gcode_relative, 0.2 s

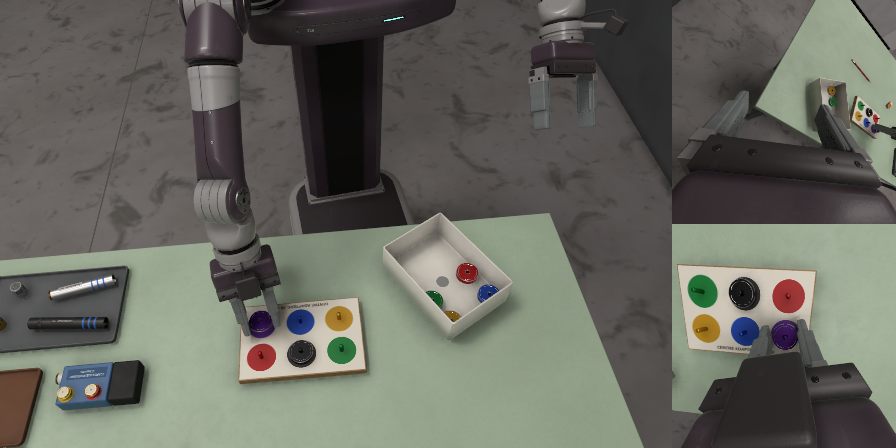R 666 -274 890, 39 5 -92, 13 -99 -1, 38. L 492 275 1048, 72 -9 -69, 19 -93 32, 94. Camera 1090 -192 1669, -60 7 -79, 18 98 -5

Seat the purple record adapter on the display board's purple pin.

T1 G91 G1 X0.3 Y0.9 Z-3.9 A0.0 B0.0 C0.0 S35.6
